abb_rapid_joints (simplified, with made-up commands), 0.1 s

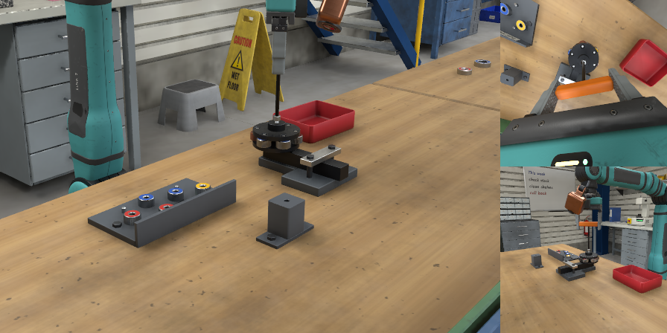R joints -1 -5 92 0 93 -40, 604 13 199, -1 0 -100, -67 75 0, 83. Camera 1378 -882 483, -63 68 -38, 73 69 1
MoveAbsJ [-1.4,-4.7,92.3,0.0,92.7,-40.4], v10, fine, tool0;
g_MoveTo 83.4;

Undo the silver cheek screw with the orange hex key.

MoveAbsJ [-1.3,-4.7,92.3,0.2,92.5,-75.5], v10, fine, tool0;
g_MoveTo 73.4;
